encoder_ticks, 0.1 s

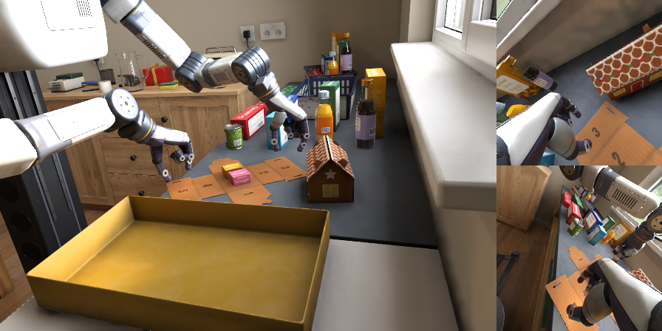R joints 29 38 -85 125 10 -49 33, 298 15 46, 7 11 -99, 49 86 13, 29, tips 15 16 124, 15 77 125, 7 44 75, -10 40 66, -22 40 59. L joints 30 26 -47 97 13 -86 62, 546 152 57, -13 -4 -99, -94 -30 13, 28, tips 15 -17 124, 15 -76 125, 6 -44 74, -10 -40 66, -22 -39 59. Torso joints 751. Base. Camera 677 -716 369, -25 89 -38, 97 23 -9
2378,2486,1082,3468,2158,1487,2418,29,15,16,124,15,77,125,7,44,75,-10,40,66,-22,40,59,2384,2343,1519,3155,2195,1073,2751,28,15,-17,124,15,-76,125,6,-44,74,-10,-40,66,-22,-39,59,751,0,0,2048

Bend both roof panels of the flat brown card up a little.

2392,2529,1068,3477,2190,1538,2386,29,15,16,124,15,77,125,7,44,75,-10,40,66,-21,40,59,2371,2343,1520,3147,2187,1088,2760,28,14,-17,125,15,-77,125,6,-44,74,-10,-40,66,-21,-39,59,751,0,0,2048
